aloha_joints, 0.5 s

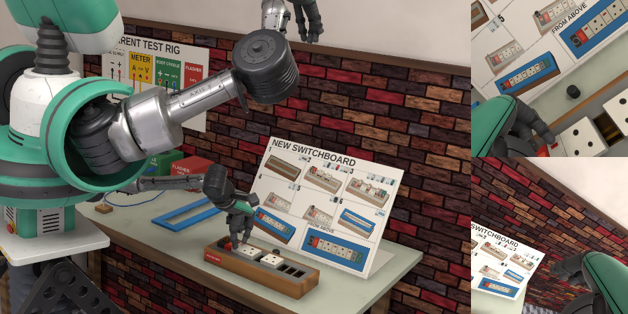R joints 122 37 -70 86 -97 105 -133, 473 -147 608, 0 0 -100, 100 0 0, 96, tips 15 -12 123, 21 106 124, 4 106 125, -13 107 122, -28 104 102. L joints 32 4 -54 88 -9 -90 69, 483 -26 66, 1 1 -100, -95 -30 -1, 12, tips 15 -27 124, 15 -66 125, 7 -43 74, -10 -40 67, -21 -39 60. Torso joints 353. Base. Camera -393 -1102 744, 59 75 -31, 80 -60 6
[0.565, 0.063, -0.941, 1.531, -0.150, -1.575, 1.196, 0.13, 0.015, -0.027, 0.124, 0.015, -0.066, 0.125, 0.007, -0.043, 0.074, -0.010, -0.040, 0.067, -0.021, -0.039, 0.060, 2.136, 0.645, -1.226, 1.495, -1.686, 1.837, -2.322, 1.00, 0.015, -0.012, 0.123, 0.021, 0.106, 0.124, 0.004, 0.106, 0.125, -0.013, 0.107, 0.122, -0.028, 0.104, 0.102, 0.353, 0.000, 0.000, 0.000]

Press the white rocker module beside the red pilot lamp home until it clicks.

[0.578, 0.071, -0.954, 1.533, -0.134, -1.583, 1.206, 0.13, 0.015, -0.027, 0.125, 0.015, -0.066, 0.126, 0.007, -0.044, 0.073, -0.010, -0.040, 0.067, -0.021, -0.039, 0.060, 2.139, 0.643, -1.226, 1.490, -1.686, 1.839, -2.325, 1.00, 0.015, -0.012, 0.123, 0.021, 0.106, 0.124, 0.004, 0.106, 0.125, -0.013, 0.107, 0.122, -0.028, 0.104, 0.102, 0.352, 0.000, 0.000, 0.000]
